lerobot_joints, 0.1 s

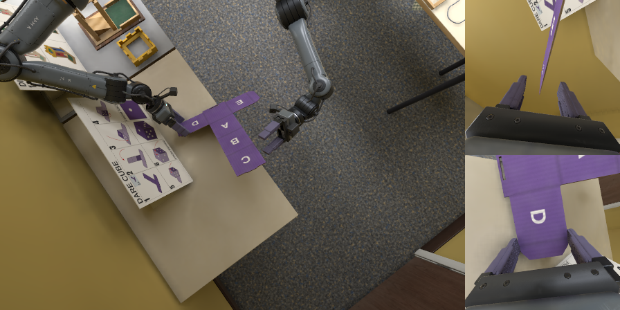R joints 89 76 -126 130 -9 -31 -161, 452 -240 791, 64 32 -69, 74 -4 67, 90. L joints 55 9 -30 42 -59 38 67, 683 -21 958, 21 -95 23, 64 -4 -76, 59. Torso joints 298. Base. Camera 746 -188 1824, -9 6 -99, 49 87 1
{"right_j1.pos": 88.9, "right_j2.pos": 75.6, "right_j3.pos": -125.6, "right_j4.pos": 130.3, "right_j5.pos": -9.1, "right_j6.pos": -31.2, "right_j7.pos": -161.1, "right_grip.pos": 95, "left_j1.pos": 54.5, "left_j2.pos": 9.1, "left_j3.pos": -29.5, "left_j4.pos": 41.6, "left_j5.pos": -58.7, "left_j6.pos": 38.4, "left_j7.pos": 67.2, "left_grip.pos": 63, "t1.pos": 298.4, "forward.pos": 0.0, "left.pos": 0.0, "turn_left.pos": 0.0}

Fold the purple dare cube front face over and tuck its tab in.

{"right_j1.pos": 89.0, "right_j2.pos": 75.8, "right_j3.pos": -125.5, "right_j4.pos": 130.2, "right_j5.pos": -9.3, "right_j6.pos": -31.0, "right_j7.pos": -161.2, "right_grip.pos": 90, "left_j1.pos": 57.2, "left_j2.pos": 5.9, "left_j3.pos": -31.7, "left_j4.pos": 37.1, "left_j5.pos": -56.5, "left_j6.pos": 39.5, "left_j7.pos": 67.0, "left_grip.pos": 52, "t1.pos": 298.5, "forward.pos": -0.2, "left.pos": -0.1, "turn_left.pos": 0.0}
